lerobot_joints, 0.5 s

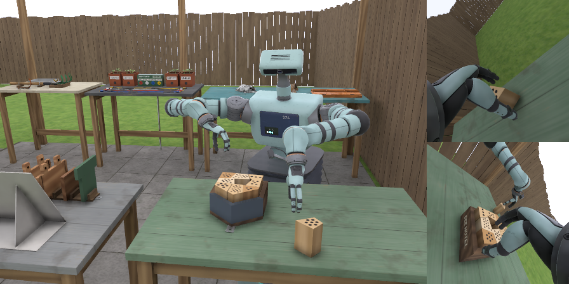R joints 76 78 -46 120 120 -56 6, 478 -120 1017, 10 24 -97, 38 89 26, 52, tips 13 7 104, 18 72 105, 3 71 105. L joints 103 53 -84 69 92 -84 94, 709 244 964, 0 -1 -100, -90 -44 0, 75, tips 12 4 105, 18 -83 105, 3 -83 106. Torso joints 177. Base. Camera 1733 525 1491, -84 -46 -30, -47 88 -2
{"right_j1.pos": 75.6, "right_j2.pos": 78.1, "right_j3.pos": -46.2, "right_j4.pos": 120.1, "right_j5.pos": 119.7, "right_j6.pos": -55.6, "right_j7.pos": 6.2, "right_grip.pos": 65, "right_thumb_x.pos": 13.0, "right_thumb_y.pos": 6.5, "right_thumb_z.pos": 104.5, "right_index_x.pos": 17.9, "right_index_y.pos": 71.8, "right_index_z.pos": 105.3, "right_middle_x.pos": 3.2, "right_middle_y.pos": 71.4, "right_middle_z.pos": 105.1, "left_j1.pos": 103.3, "left_j2.pos": 53.4, "left_j3.pos": -84.1, "left_j4.pos": 68.9, "left_j5.pos": 92.4, "left_j6.pos": -84.3, "left_j7.pos": 94.4, "left_grip.pos": 93, "left_thumb_x.pos": 12.4, "left_thumb_y.pos": 4.4, "left_thumb_z.pos": 104.8, "left_index_x.pos": 17.9, "left_index_y.pos": -82.7, "left_index_z.pos": 105.4, "left_middle_x.pos": 3.4, "left_middle_y.pos": -83.0, "left_middle_z.pos": 105.5, "t1.pos": 176.6, "forward.pos": 0.0, "left.pos": 0.0, "turn_left.pos": 0.0}

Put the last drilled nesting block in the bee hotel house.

{"right_j1.pos": 75.5, "right_j2.pos": 78.1, "right_j3.pos": -46.2, "right_j4.pos": 120.1, "right_j5.pos": 119.6, "right_j6.pos": -55.5, "right_j7.pos": 6.1, "right_grip.pos": 66, "right_thumb_x.pos": 13.1, "right_thumb_y.pos": 6.0, "right_thumb_z.pos": 104.5, "right_index_x.pos": 17.8, "right_index_y.pos": 72.0, "right_index_z.pos": 105.3, "right_middle_x.pos": 3.2, "right_middle_y.pos": 71.2, "right_middle_z.pos": 105.1, "left_j1.pos": 103.6, "left_j2.pos": 43.6, "left_j3.pos": -89.9, "left_j4.pos": 45.5, "left_j5.pos": 97.7, "left_j6.pos": -95.0, "left_j7.pos": 112.0, "left_grip.pos": 93, "left_thumb_x.pos": 12.4, "left_thumb_y.pos": 4.4, "left_thumb_z.pos": 104.8, "left_index_x.pos": 17.8, "left_index_y.pos": -82.9, "left_index_z.pos": 105.4, "left_middle_x.pos": 3.5, "left_middle_y.pos": -83.5, "left_middle_z.pos": 105.4, "t1.pos": 177.1, "forward.pos": -0.1, "left.pos": 0.1, "turn_left.pos": 0.0}
